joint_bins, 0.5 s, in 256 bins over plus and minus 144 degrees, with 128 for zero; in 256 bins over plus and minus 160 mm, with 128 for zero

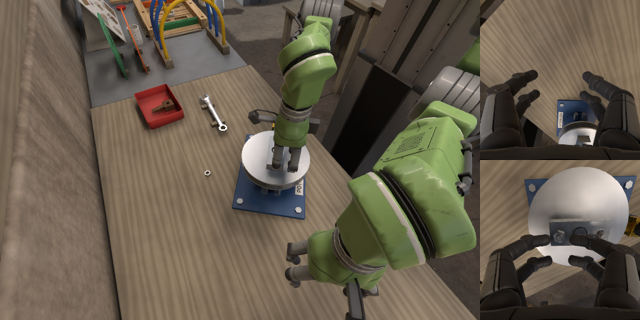R joints -43 -14 50 70 130 134 -58, 369 67 945, 1 0 -100, -63 -78 0, 25, tips 19 -20 131, 18 21 130, -18 20 131, -18 -20 130. L joints 17 -10 52 68 125 142 -111, 473 317 975, 0 0 -100, 78 -62 0, 69, tips 18 42 146, 18 -43 147, -18 -43 146, -18 43 146. Torso joints 838. Base. Camera 635 324 1416, -29 -52 -80, -87 49 0

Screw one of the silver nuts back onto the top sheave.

130 122 136 123 131 123 76 45 128 130 128 128 126 128 128 126 129 128 130 129 128 128 128 128 128 128 128 141 128 128 128 128 128 128 128 128 128 128 128 128 128 128 128 128
